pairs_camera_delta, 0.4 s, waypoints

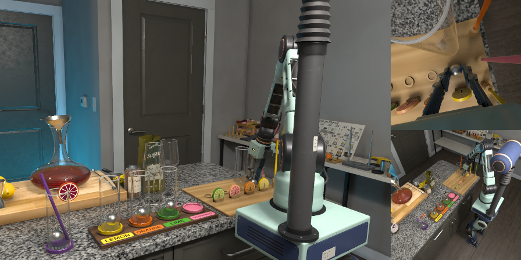R 252 216 1432, -17 91 37, 83 -7 56, 35. Base. Camera 1397, 2 -99 -16

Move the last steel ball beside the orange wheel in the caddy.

position x=+0 y=-18 z=-13 rotation rx=+0.2 ry=-0.5 rz=+0.2 grip=-6 | base forward=+0 left=+0 turn_left=+0.0
